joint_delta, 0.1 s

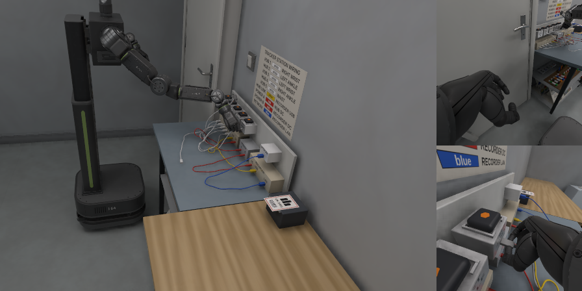R joints 44 24 17 44 -24 -53 86, 633 -587 119, 52 -4 -85, -8 -100 0, 1, tips 13 29 90, 15 48 92, 5 38 53, -8 35 47, -18 35 43. L joints -51 40 45 131 95 -66 -9, 270 317 181, -14 -51 -85, -96 26 0, 11, tips 14 -23 90, 14 -56 91, 5 -36 62, -9 -34 56, -18 -33 50. Torso joints 781. Base. Camera 5 -1889 843, 32 81 -49, 94 -32 10

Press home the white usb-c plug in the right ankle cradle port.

R524499491468479499523499t507523483i505479483m500500500r500501499l500500500 L501501499499500500500499t500500500i500500500m500500500r500500500l501500500 B500500500
